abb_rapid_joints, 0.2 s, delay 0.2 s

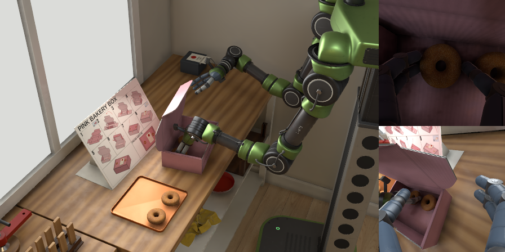R joints 22 8 100 81 -97 54, 610 -214 201, 71 49 -52, 36 -87 -33, 99, tips 0 -59 146, 12 58 147, -12 58 147. L joints -15 11 85 36 -65 88, 621 29 29, 45 -1 -89, -1 -100 0, 62, tips 0 39 145, 12 -39 147, -12 -40 147. Torso joints 627. Base. Camera 163 1589 1414, 20 -77 -61, -97 -26 0
T_ROB_R: MoveAbsJ [22.4,8.1,100.1,81.1,-97.2,53.5], vmax, fine, tool0;
T_ROB_R: g_MoveTo 99.3;
T_ROB_R: Set_thumb [0.0,-58.5,145.6];
T_ROB_R: Set_index [11.5,57.9,147.0];
T_ROB_R: Set_middle [-11.5,57.9,146.6];
T_ROB_L: MoveAbsJ [-15.1,11.2,85.3,36.3,-65.3,88.3], vmax, fine, tool0;
T_ROB_L: g_MoveTo 61.6;
T_ROB_L: Set_thumb [0.0,39.2,145.3];
T_ROB_L: Set_index [11.5,-39.0,146.7];
T_ROB_L: Set_middle [-11.5,-40.0,146.6];
Set_torso [626.8];
Set_base [0.0,0.0,0.0];

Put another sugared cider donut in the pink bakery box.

T_ROB_R: g_MoveTo 99.6;
T_ROB_R: Set_thumb [0.0,-58.8,145.6];
T_ROB_R: Set_index [11.5,58.2,146.9];
T_ROB_R: Set_middle [-11.5,58.3,146.5];
T_ROB_L: MoveAbsJ [-13.4,7.1,105.0,34.1,-79.6,96.6], vmax, fine, tool0;
T_ROB_L: g_MoveTo 75.1;
T_ROB_L: Set_thumb [0.0,47.8,145.3];
T_ROB_L: Set_index [11.5,-46.8,146.7];
T_ROB_L: Set_middle [-11.5,-46.6,146.6];
Set_base [0.1,0.1,0.0];
